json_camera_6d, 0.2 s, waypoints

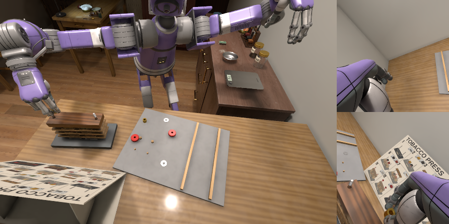R -381 -11 533, -4 65 76, 45 69 -57, 8, tips 15 32 124, 24 56 126, 6 55 125, -10 42 56. L 372 -270 539, -4 64 76, -29 -74 61, 96, tips 15 12 123, 21 -106 124, 4 -106 125, -13 -107 122. Base. Camera 1438, 4 -64 -76
{"right": {"position": [-0.381, -0.011, 0.533], "rotation": [0.892, -0.323, 0.317, 0.451, 0.689, -0.567], "gripper": 0.008, "thumb": [0.015, 0.032, 0.124], "index": [0.024, 0.056, 0.126], "middle": [0.006, 0.055, 0.125], "ring": [-0.010, 0.042, 0.056]}, "left": {"position": [0.372, -0.270, 0.539], "rotation": [-0.955, 0.200, -0.220, -0.294, -0.738, 0.607], "gripper": 0.096, "thumb": [0.015, 0.012, 0.123], "index": [0.021, -0.106, 0.124], "middle": [0.004, -0.106, 0.125], "ring": [-0.013, -0.107, 0.122]}, "base": [0.000, 0.000, 0.000]}

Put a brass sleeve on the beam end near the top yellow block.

{"right": {"position": [-0.419, -0.022, 0.546], "rotation": [0.892, -0.322, 0.317, 0.450, 0.692, -0.564], "gripper": 0.000, "thumb": [0.016, 0.043, 0.121], "index": [0.023, 0.050, 0.124], "middle": [0.006, 0.049, 0.123], "ring": [-0.010, 0.042, 0.056]}, "left": {"position": [0.372, -0.270, 0.539], "rotation": [-0.955, 0.201, -0.220, -0.295, -0.738, 0.607], "gripper": 0.096, "thumb": [0.015, 0.012, 0.123], "index": [0.021, -0.106, 0.124], "middle": [0.004, -0.106, 0.125], "ring": [-0.013, -0.107, 0.122]}, "base": [0.000, 0.000, 0.000]}
